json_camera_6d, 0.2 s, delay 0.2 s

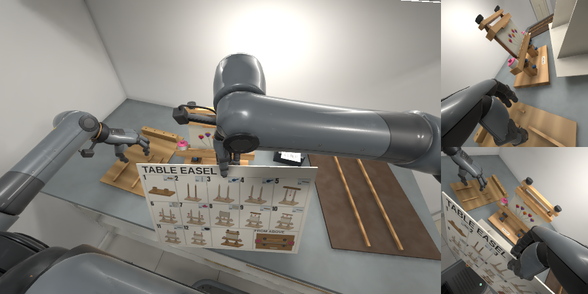R 8 53 440, 1 92 38, -3 -38 92, 0, tips 17 40 123, 24 53 124, 6 52 124, -13 50 120. L -314 30 695, 0 65 76, -84 41 -36, 57, tips 17 -10 124, 27 -83 125, 6 -83 125, -13 -40 66. Base. Head 17 49. Camera 684, 0 -66 -75
{"right": {"position": [0.008, 0.053, 0.440], "rotation": [-1.000, 0.016, -0.023, -0.027, -0.384, 0.923], "gripper": 0.000, "thumb": [0.017, 0.040, 0.123], "index": [0.024, 0.053, 0.124], "middle": [0.006, 0.052, 0.124], "ring": [-0.013, 0.050, 0.120]}, "left": {"position": [-0.314, 0.030, 0.695], "rotation": [0.550, 0.634, -0.544, -0.835, 0.415, -0.360], "gripper": 0.057, "thumb": [0.017, -0.010, 0.124], "index": [0.027, -0.083, 0.125], "middle": [0.006, -0.083, 0.125], "ring": [-0.013, -0.040, 0.066]}, "base": [0.000, 0.000, 0.000], "head": [0.296, 0.855]}

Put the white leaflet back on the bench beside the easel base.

{"right": {"position": [0.008, 0.052, 0.445], "rotation": [-1.000, 0.014, -0.027, -0.030, -0.379, 0.925], "gripper": 0.000, "thumb": [0.024, 0.081, 0.096], "index": [0.022, 0.029, 0.110], "middle": [0.006, 0.039, 0.117], "ring": [-0.012, 0.044, 0.118]}, "left": {"position": [-0.314, 0.030, 0.695], "rotation": [0.549, 0.635, -0.543, -0.835, 0.415, -0.360], "gripper": 0.056, "thumb": [0.017, -0.010, 0.124], "index": [0.027, -0.082, 0.125], "middle": [0.006, -0.083, 0.125], "ring": [-0.013, -0.040, 0.066]}, "base": [0.000, 0.000, 0.000], "head": [0.296, 0.855]}
